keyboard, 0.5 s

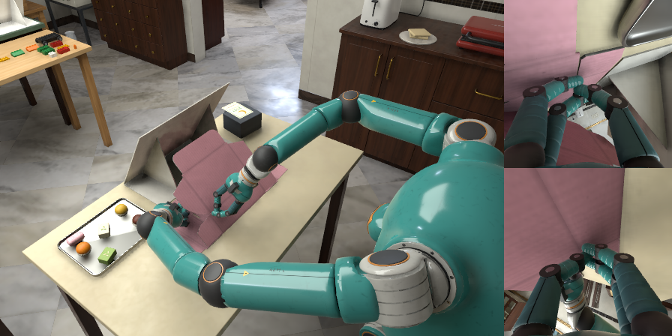R -98 836 789, -60 80 -10, 60 37 -71, 0, tips 0 -1 143, 12 -1 145, -12 0 145. L -223 870 831, 12 58 80, -82 -40 41, 0, tips 0 -12 136, 12 -14 141, -12 7 141. Base. Camera 897, 0 64 77, 100 -1 0

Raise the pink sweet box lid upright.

R> d6 r6 s4 k2 e1 j4 thumb 0 4 -2 index 0 -4 -2 middle 0 -3 -2 L> d1
